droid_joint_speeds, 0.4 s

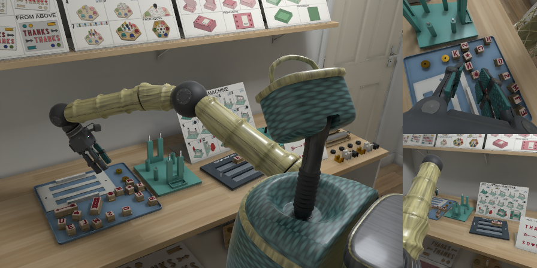R joints 116 -2 34 51 -37 -104 -10, 872 -50 138, -42 -34 -84, -63 78 0, 36. Torso joints 529. Camera -225 672 914, 58 -68 -45, -75 -66 3

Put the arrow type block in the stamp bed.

[-0.04, -0.40, 0.07, -0.18, -0.25, 0.07, -0.69, 0.68, 0.001]
